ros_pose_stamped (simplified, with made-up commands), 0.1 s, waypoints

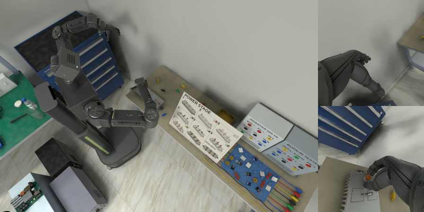R 426 -3 58, 0 0 -100, 27 96 0, 25, tips 13 20 105, 20 58 105, 5 58 105, -8 34 56, -18 33 50. L 448 331 313, 0 0 -100, -100 0 0, 81, tips 13 10 103, 18 -89 104, 3 -90 105, -11 -90 102, -24 -88 86. Base. Camera 178 -792 1211, 21 42 -88, 83 -56 -7
right_pose: {position: {x: 0.4263, y: -0.0033, z: 0.0583}, orientation: {x: 0.134, y: 0.991, z: 0.000, w: 0.000}}
right_gripper: {position: 0.0246}
right_thumb: {thumb_x: 0.0130, thumb_y: 0.0205, thumb_z: 0.1049}
right_index: {index_x: 0.0201, index_y: 0.0577, index_z: 0.1052}
right_middle: {middle_x: 0.0055, middle_y: 0.0577, middle_z: 0.1050}
right_ring: {ring_x: -0.0084, ring_y: 0.0339, ring_z: 0.0556}
right_little: {little_x: -0.0179, little_y: 0.0326, little_z: 0.0500}
left_pose: {position: {x: 0.4483, y: 0.3312, z: 0.3126}, orientation: {x: 0.707, y: -0.707, z: 0.000, w: 0.002}}
left_gripper: {position: 0.0806}
left_thumb: {thumb_x: 0.0126, thumb_y: 0.0104, thumb_z: 0.1033}
left_index: {index_x: 0.0177, index_y: -0.0891, index_z: 0.1042}
left_middle: {middle_x: 0.0034, middle_y: -0.0895, middle_z: 0.1052}
left_ring: {ring_x: -0.0105, ring_y: -0.0901, ring_z: 0.1021}
left_little: {little_x: -0.0237, little_y: -0.0879, little_z: 0.0857}
base: {forward: 0.0000, left: 0.0000, turn_left: 0.000}

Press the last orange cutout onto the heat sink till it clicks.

right_pose: {position: {x: 0.4260, y: -0.0031, z: 0.0556}, orientation: {x: 0.134, y: 0.991, z: -0.001, w: 0.000}}
right_gripper: {position: 0.0243}
right_thumb: {thumb_x: 0.0132, thumb_y: 0.0204, thumb_z: 0.1047}
right_index: {index_x: 0.0201, index_y: 0.0577, index_z: 0.1051}
right_middle: {middle_x: 0.0054, middle_y: 0.0583, middle_z: 0.1050}
right_ring: {ring_x: -0.0084, ring_y: 0.0340, ring_z: 0.0557}
right_little: {little_x: -0.0177, little_y: 0.0328, little_z: 0.0499}
left_pose: {position: {x: 0.4483, y: 0.3313, z: 0.3122}, orientation: {x: 0.707, y: -0.707, z: 0.000, w: 0.001}}
base: {forward: -0.0001, left: 0.0003, turn_left: 0.000}
